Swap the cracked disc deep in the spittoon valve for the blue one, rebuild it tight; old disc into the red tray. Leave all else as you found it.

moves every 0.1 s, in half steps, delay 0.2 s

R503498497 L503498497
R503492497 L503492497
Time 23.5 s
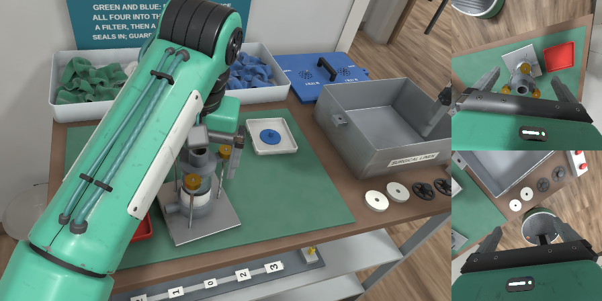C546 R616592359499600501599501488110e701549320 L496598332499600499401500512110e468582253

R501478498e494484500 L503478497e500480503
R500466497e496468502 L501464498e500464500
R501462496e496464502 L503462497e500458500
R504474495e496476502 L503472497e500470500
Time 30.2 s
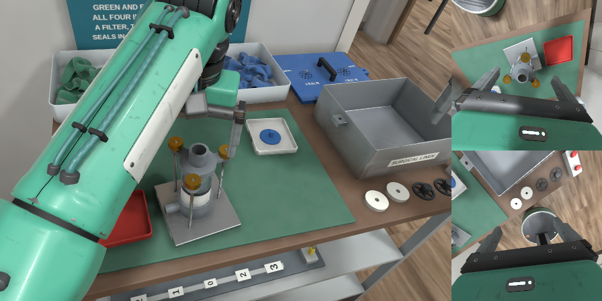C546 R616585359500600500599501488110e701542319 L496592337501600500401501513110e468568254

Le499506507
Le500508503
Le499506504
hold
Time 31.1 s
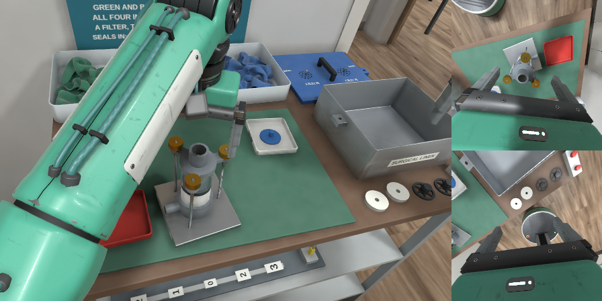C546 R616585359500600500599501488110e701542319 L496592337500600500401500513110e468569254

R507498498 L507498498 B500503500
R508498497 L508498497 B500504500
R511498496 L511498496 B500505500
R514498496 L512496495 B500505500
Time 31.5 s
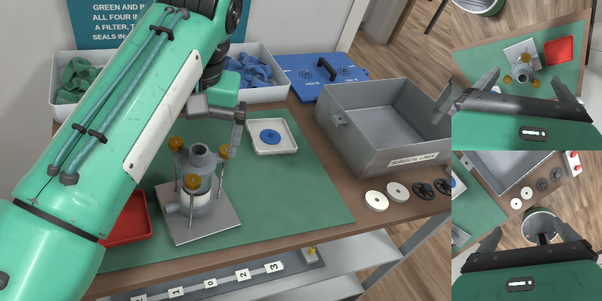C546 R616585359500600501599501488110e701542320 L497592337500600500401500513110e467569255

R514498496 L514496496 B500506500
R515498495 L514498496 B500506500
R515498495 L514498496 B500507500
R517498496 L518498494 B500508500
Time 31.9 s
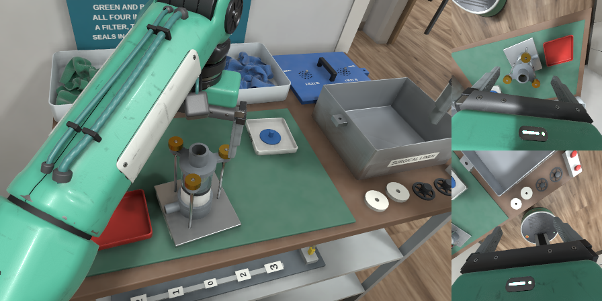C546 R617585359500600501599501488110e701542320 L496592337500600500401500513110e465570256

R520498496 L520498496 B500509500
R520498496 L520498496 B500509500
R522498496 L522496496 B499510500
R525498495 L525496495 B499511500
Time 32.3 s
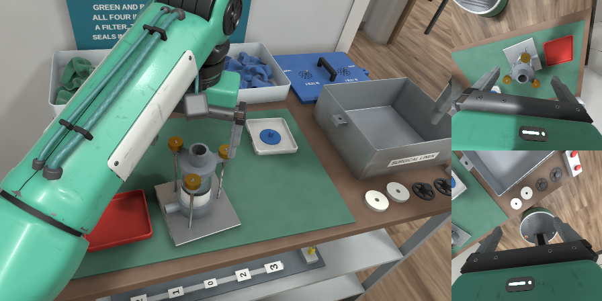C546 R616585359499600501599501488110e701542319 L496592337500600500401500513110e461571258

R525498495 L524498494 B500512500
R524498494 L524498494 B500512500
R525498495 L525498498 B500512500
R528498495 L527498497 B500513500
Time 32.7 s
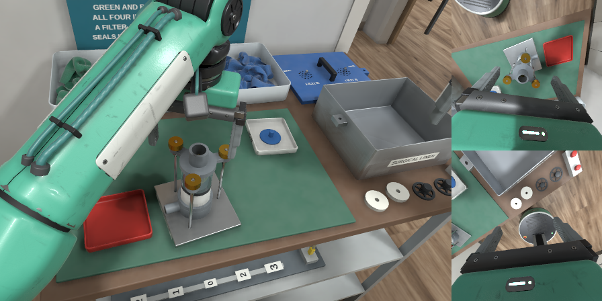C546 R616585359499600501599501488110e701543319 L496592337500600500401500513110e456572260

R529498494 L529498494 B500514500
R528498495 L529498494 B500514500
R528498495 L529498494 B500514500
R532498493 L532498493 B500515500
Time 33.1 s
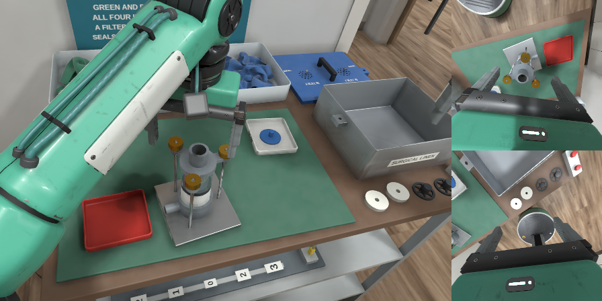C546 R616585359499600501599501488110e700543318 L496592337500600500401500513110e451574264

R532498493 L531498495 B500515499
R532498493 L531498495e506508524 B499515499
R532500493 L534498495e506502524 B499516500
R534498495 L535498493e506502521 B500516500
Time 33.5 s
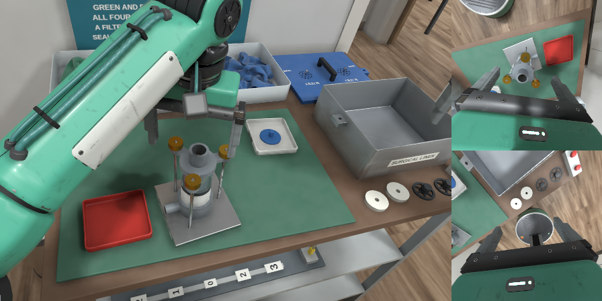C546 R617585359500600501599501488110e700544317 L496592338500600500401500513110e446576269

R534498495 L534498495e507502525 B500517500
R534500495 L534498495498498499500e506502521 B500517500
R535500493 L535498493e509502526 B500517500
R535496493 L535498493e509502526 B500517500
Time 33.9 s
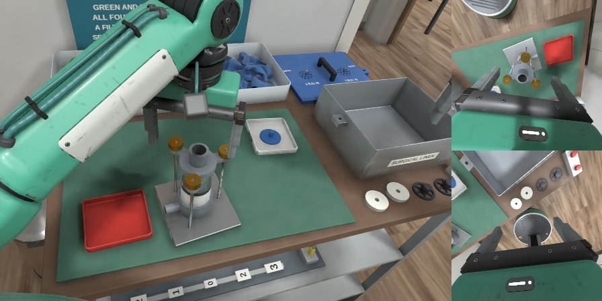C546 R616585359499600501599501488110e699544316 L496592337501600500401501512110e440576274

R536498495 L535498493e511506528 B499517500
R536498495 L535498493e511504528 B500517500
R535498493 L535498493e512502529 B500517500
R535498493 L536498495e512502529 B500517500
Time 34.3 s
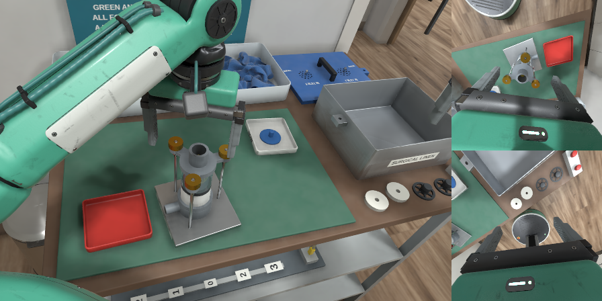C546 R616585359499600501599501488110e697545313 L496592337500600500401500512110e434577280

R536498495 L536498495e514502530 B499518500
R535498493 L535498493e510498525 B500517500
R535498493 L535498493 B500517500
R535500493 L536498495 B500517500
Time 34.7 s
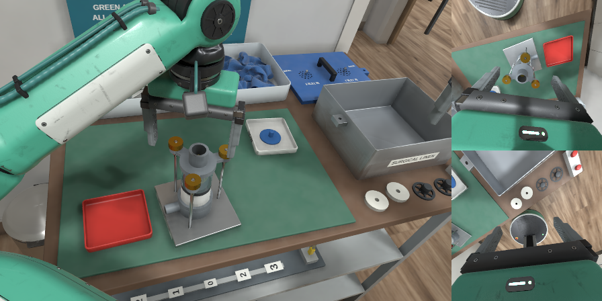C546 R616584359500600501599501488110e696546311 L496592337501600500401501512110e429577286

R535500493 L534498495 B499517500
R532498493 L531498495 B500516500
R534498495 L534498495e515500529 B500516500
R534498495e520500486 L535498493e515496529 B500516500
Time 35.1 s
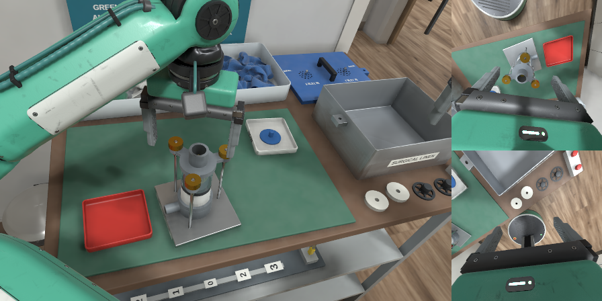C546 R616585359500600501599500488110e694547309 L496592337501600500401501512110e424577293

R534498495e522500484 L534498495 B499516500
R532498493e520504486 L532496493 B500516499
R529500494e516504487 L529498494 B500515499
R530498496 L530498496 B500515500
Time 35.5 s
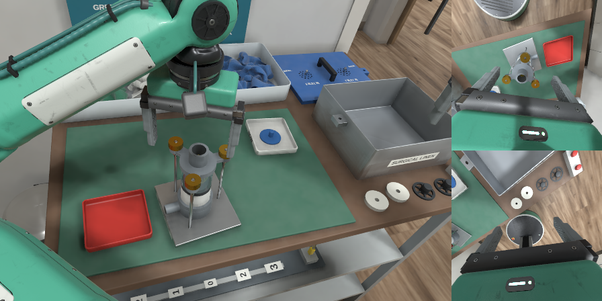C546 R616585359500600501599501487110e692547306 L496591337501600500401501512110e421577300

R531498495 L531498495 B500514500
R529498494 L528498492 B500514500
R528498492 L529498494 B499513500
R526498494 L525498495 B499513500
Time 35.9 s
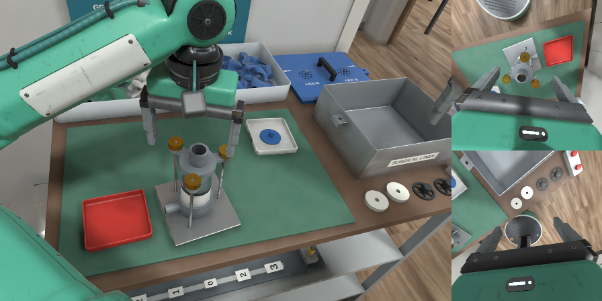C546 R616585359500600501599501487110e690548303 L496592338501600500401501512110e418577306

R524498494 L524498494 B500512500
R524498497 L525498495 B500512500
R521500497 L524498497 B500511500
R522500496 L521498497 B500511500
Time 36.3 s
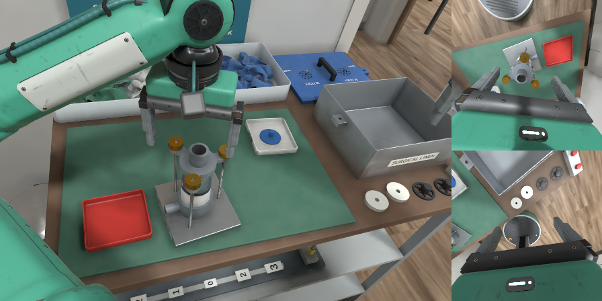C546 R616585359500600501599500487110e687549301 L496592338501600500401501512110e416578311

R521498494 L520498496 B500510500
R518498494 L518498494 B500509500
R517498496 L518498494e512494513 B500508500
R517498496 L517498496 B500508500
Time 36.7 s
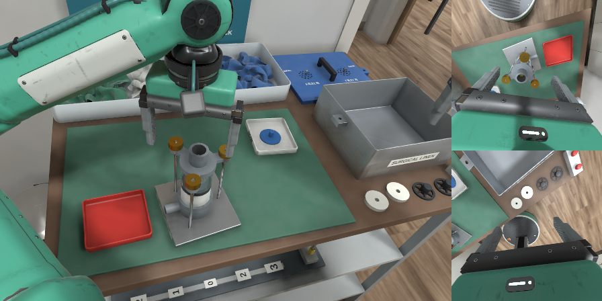C546 R616585359500600501599500487110e685550299 L496592337501600500401501512110e415578315

R515498497 L514498496 B500507500
R511498496 L511498496 B500506500
R511498496 L511498496 B500505500
R511500496 L511498496 B500505500
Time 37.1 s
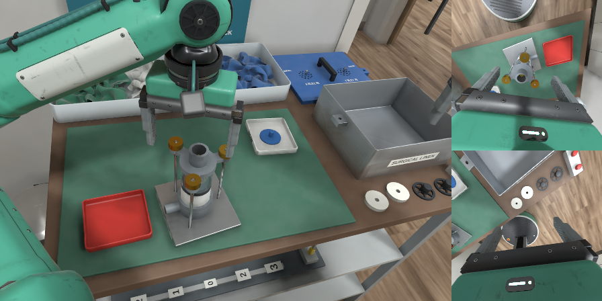C546 R616585359500600501599500487110e684550298 L496592338501600500401501512110e414577318

R508500497 L510498498 B500504500
R507498495 L507498498 B500504500
R505498497
L503500497 B500502500
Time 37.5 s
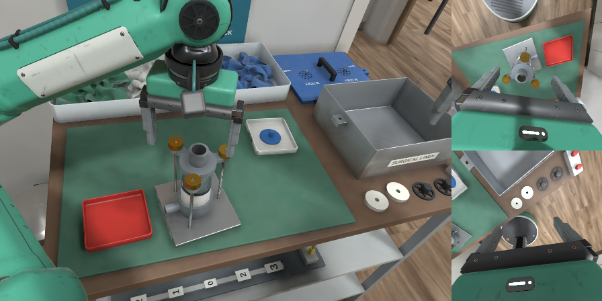C546 R616585359500600501599500487110e683551297 L496591338501600500401501512110e413577320

R503498497
L503498497
hold
hold
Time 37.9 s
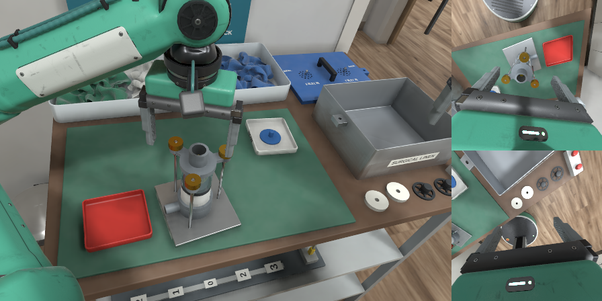C546 R616585359500600501599500487110e683551297 L496592338501600500401501512110e413577320

hold
L507500504500546500489e494470498
Re497500503 L513502509502592501478e492440493
L515502510503608500500e495432490
L516502512501610498490e500456497
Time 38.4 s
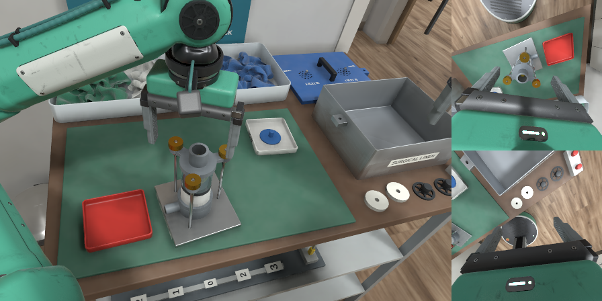C546 R616585359500600501599500487110e683551297 L497592339500600500406500535093e412570319

L516502512501610498500e507470504
L516504512503610500489e514488512
L516502512503612500500e517502517
L516502512500610500489e517512520
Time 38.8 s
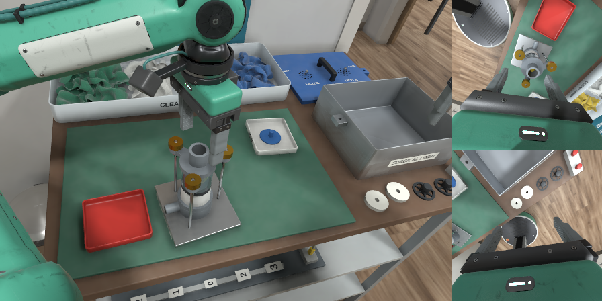C546 R616585359500600501599500487110e683551297 L500593341500600500463500593068e413563319

L516502512500610500500e514496515
L515504510503610500489e512490510
L515502510503612500500e517498514
L514502512503608500491
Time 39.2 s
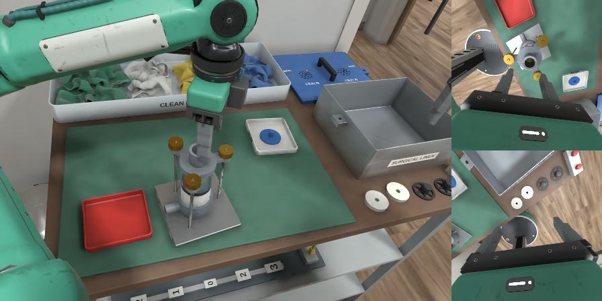C546 R616585359500600501599500487110e683551297 L504594345500600499545500590046e417562322

L515502513501610498500e517502514
L516504512501610498500e516490512
L515502510503608500500e515500513
L515502510503610500500e520512517
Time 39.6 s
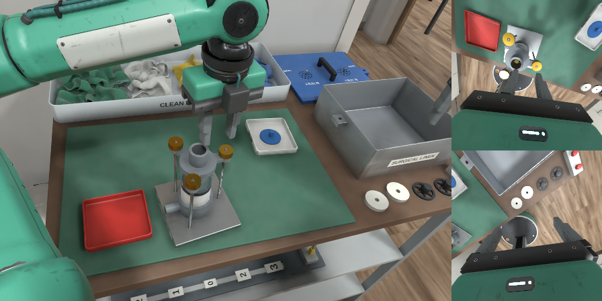C546 R616585359500600501599500487110e683551297 L507595348500600500596500527036e420562325

L516504512501610498500e520514517
L514504512501604498500e517514514
L508502507500562500500e511506509
L503500500500522500500e505502504
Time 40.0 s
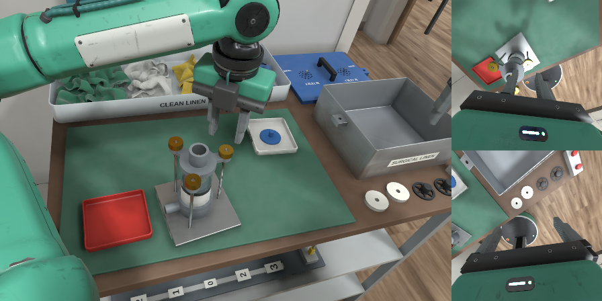C546 R616585359500600501599500487110e683551296 L511596351500600500585500448036e423565328

hold
hold
hold
L500498497
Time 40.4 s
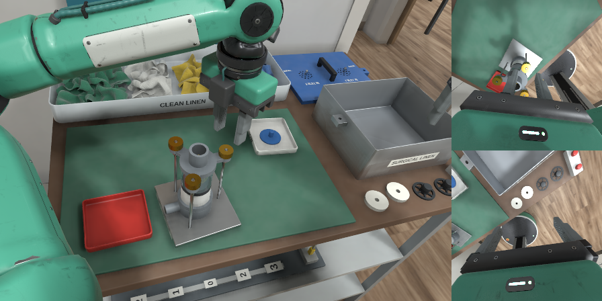C546 R616585359500600501599500487110e683551296 L511596351500600500574500433036e424565329

L498496496
L500496494
hold
hold
hold
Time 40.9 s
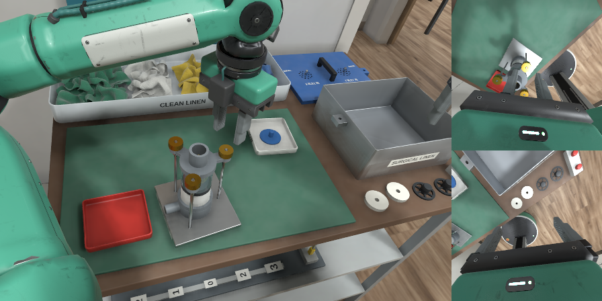C546 R616585359500600501599500487110e683551296 L511596351500600500574500433036e424564329

L498518499502530501500
L498536499502554501500
L498540499500540500500
L498534499
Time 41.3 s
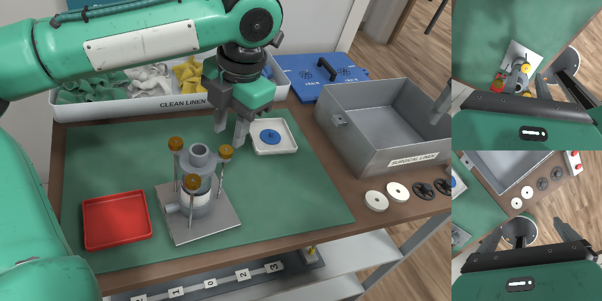C546 R616585359500600501599500487110e683551296 L511600351499600500559500419036e424567329

L500528497
L500522497501500498477
hold
L500502497
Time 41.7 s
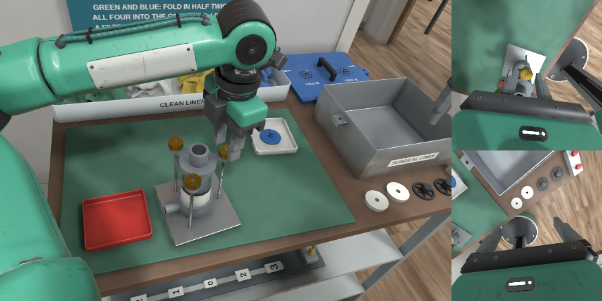C546 R616585359500600501599500487110e683551296 L511607351500600500554500416028e423571328

hold
L500502497500492500500
L500502497499452502500
L500500497499410502500e502492501
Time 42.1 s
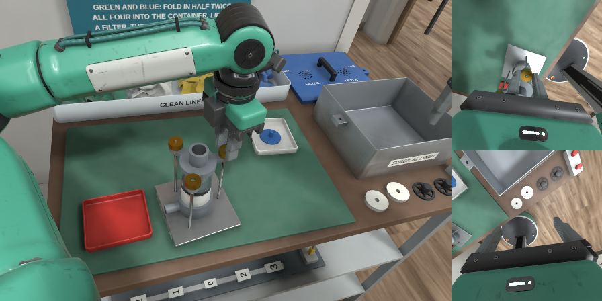C546 R616585359500600501599500487110e683551296 L511607351500600500560500420024e422571328

L500500497500394500500
L500500497500386500500
L500500497500386500500e500494500
L500500497498386499500
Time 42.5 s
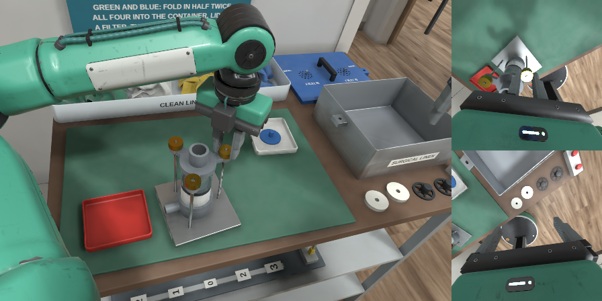C546 R616585359500600501599500487110e683551297 L511607351500600501599500487023e422570328

L500500497497388500500e500492500
L500500497497388500500
L500500497500390500500
L500500497499388502500e500488500
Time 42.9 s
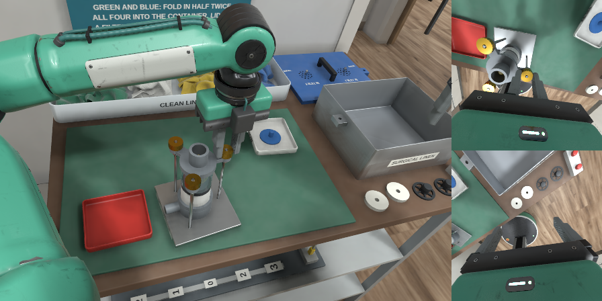C546 R616585359500600501599500487110e683551296 L511607351500600500575500566023e422568328

L498500496499388502500
L498500496499390502500
L498500496497390500500
L498500496497388500500
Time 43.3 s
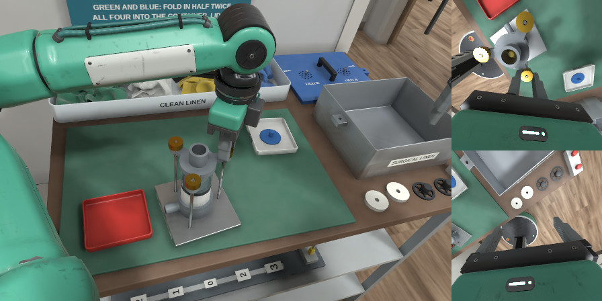C546 R616585359500600501599500487110e683551296 L511607351500600501512499599023e422566327

L498500496497388500500e498490499
L498500496497388500500
L498500496497388500500
L498498496497390500500
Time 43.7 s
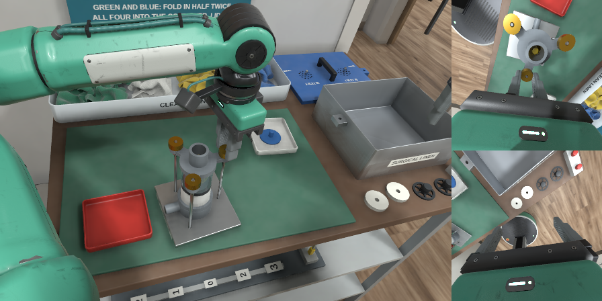C546 R616585359500600501599500487110e683551296 L511607351500600501425499567023e422564327

L498498496497390500500e498488499
L500498494497388500500
L500498494498388499500
L500498494498390499500
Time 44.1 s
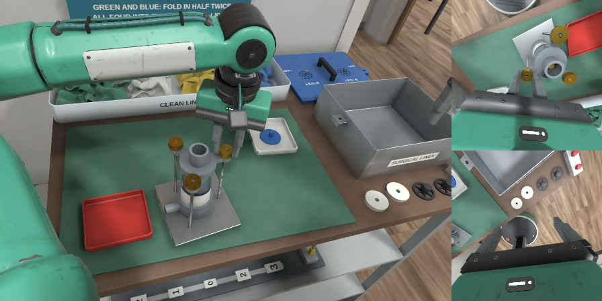C546 R616585359500600501599500487110e683551296 L511607351500600501400500499023e422562327

L500498494498390499500e501490498
L500498494498388499500
L501498496497388500500
L501498496497396500500
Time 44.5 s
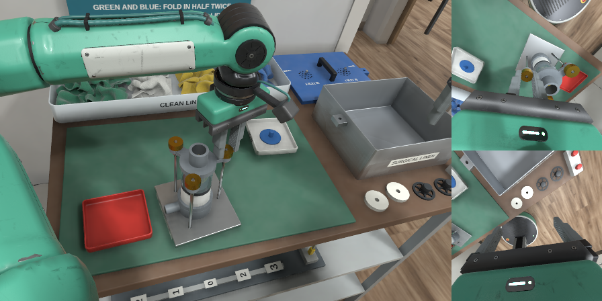C546 R616585359500600501599500487110e683551296 L511607351500600501434500425023e421560326

L501498496498436499500
hold
hold
L501498496500500500500
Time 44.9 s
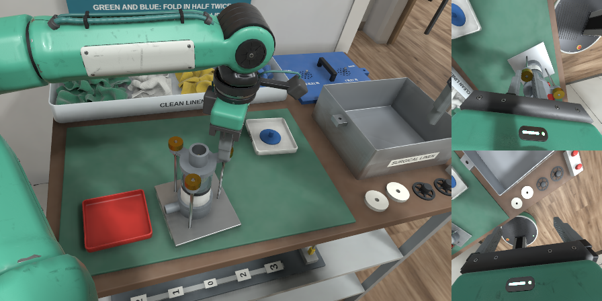C546 R616585359500600501599500487110e683551296 L511607351500600501478500402023e421559326

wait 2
L501498496500502500510
L501496496500510500509e502496501
L501496496500550500500e503500503
L500498497500590500500
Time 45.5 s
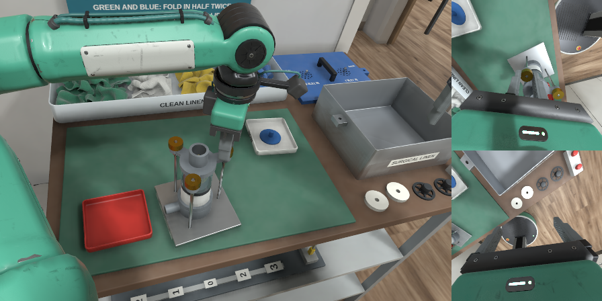C546 R616585359500600501599500487110e683551296 L511607351500600500476500403032e421559326

L500500500500610500500
L500498500500610500500e502510504
L500498497501612498500
L500498497501612498500e503506503
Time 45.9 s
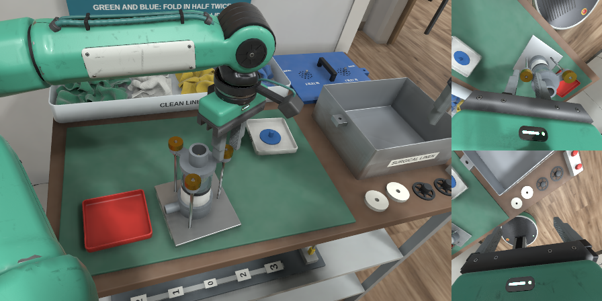C546 R616585359500600501599500487110e683551296 L511607351500600500416500445032e422561327

L500500497502612501500
L500498497503612500500
L500498497501612498500
L498498499500610500500e505508504
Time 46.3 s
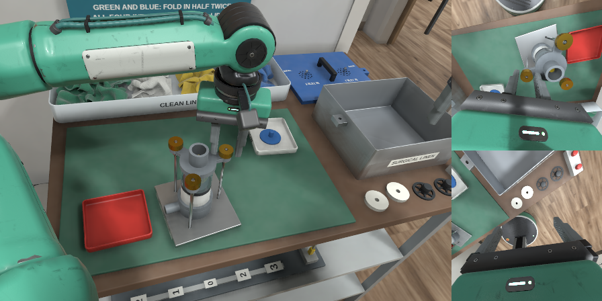C546 R616585359500600501599500487110e683551296 L511606351500600500407500537032e422563327

L498500499502610501500
L501498498503610500500
L501498498501612498500e505510504
L500500497500612500500
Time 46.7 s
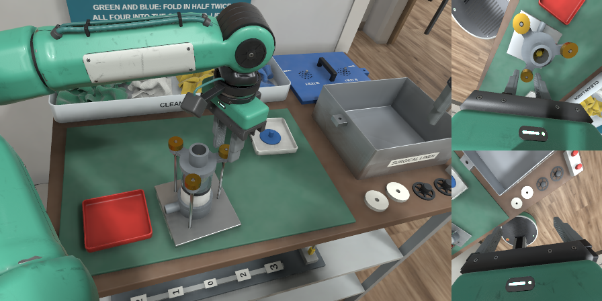C546 R616585359500600501599500487110e683551296 L511607351500600500456500590032e422565327

L498500499502614501500e505506504
L500498497503612500500
L500498497501612498500
L500500497500612500500e505508504
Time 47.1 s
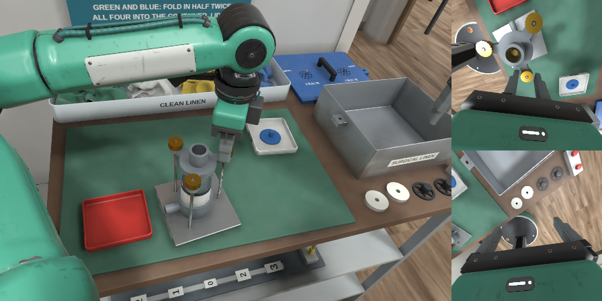C546 R616585359500600501599500487110e683551296 L511607351500600500548500588032e422566328

L498498499502612501500
L498498499503612500500
L500500497501610498500e500506500
L500498497500610500500
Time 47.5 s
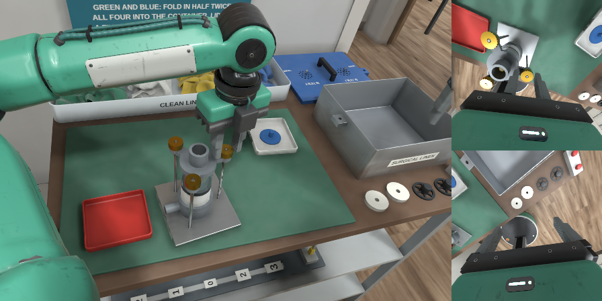C546 R616585359500600501599500487110e683550296 L511607351500600500595500533032e422569328

L500498497500612500500
L501498498501612498500
L500500500501610498500e502506501
L498498499503604500481
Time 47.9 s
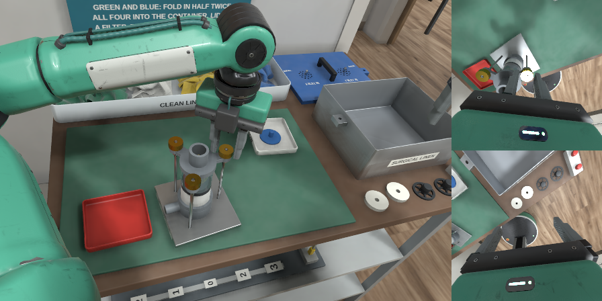C546 R616585359500600501599500487110e683551296 L511607351500600500587500451032e423570328

L500498497500564500500
L500500497500512500500
L500498497500456500500
L500498497500410500500
